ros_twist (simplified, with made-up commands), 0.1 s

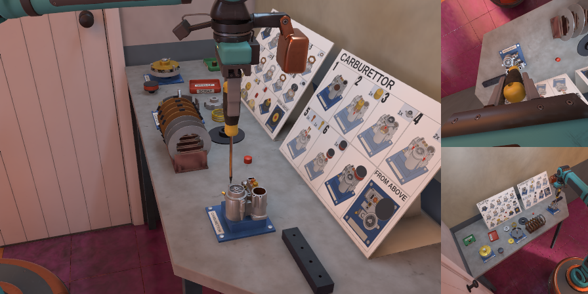R 696 -143 262, 0 0 -100, 10 100 0, 33. Camera 527 -830 581, 18 85 -50, 98 -21 0

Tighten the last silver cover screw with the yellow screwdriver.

twist: {linear: {x: -0.007, y: 0.000, z: 0.000}, angular: {x: -0.01, y: 0.01, z: 2.03}}
gripper: {position: 0.023}
